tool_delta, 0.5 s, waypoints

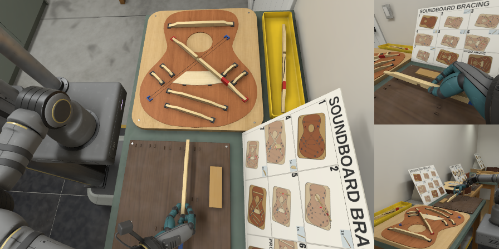R -69 596 25, 3 69 72, 100 0 -4, 1, tips 13 29 104, 13 48 105, 5 37 60. Base. Camera 641, -9 92 38, 100 10 0

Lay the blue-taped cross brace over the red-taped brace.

R618524612476499523499t500501499i500498500m500500500 B500500500
